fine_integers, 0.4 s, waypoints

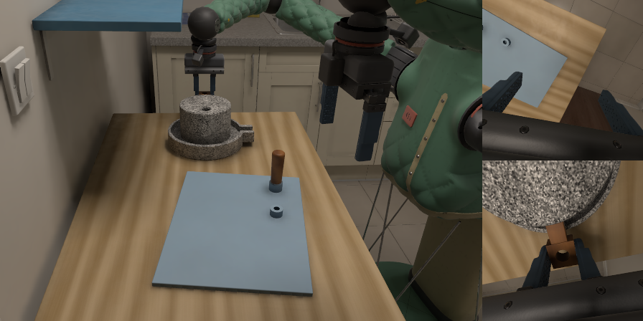R 695 -277 101, 0 0 -100, 99 -15 0, 33. L 609 413 303, 0 0 -100, 0 100 0, 110. Camera 899 923 571, -23 -84 -49, -97 24 3
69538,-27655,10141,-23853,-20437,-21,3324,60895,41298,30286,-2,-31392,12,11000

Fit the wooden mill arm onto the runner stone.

69618,-27242,10198,-23863,-20410,-58,2348,60839,41250,30329,-2,-31404,6,11000
